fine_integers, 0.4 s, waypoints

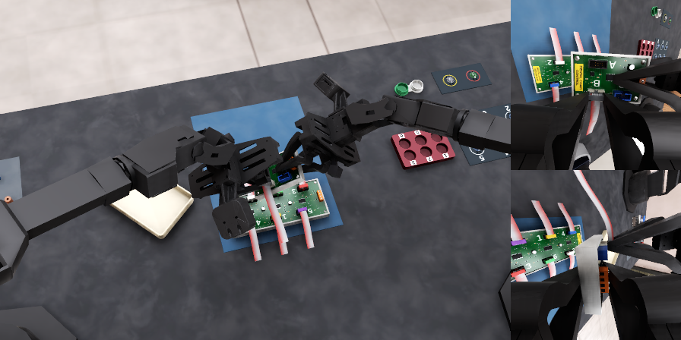R 315 2 150, -5 75 -65, -4 65 76, 16. L 285 41 153, 6 -55 -83, 6 -83 56, 16. Camera -101 137 959, 45 -9 -89, -12 -99 4
31465,241,14999,960,-28275,-12910,1608,28462,4125,15269,25509,983,576,1600

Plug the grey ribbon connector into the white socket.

31124,622,15262,798,-28111,-13027,1141,28158,4522,15704,25830,930,430,1184
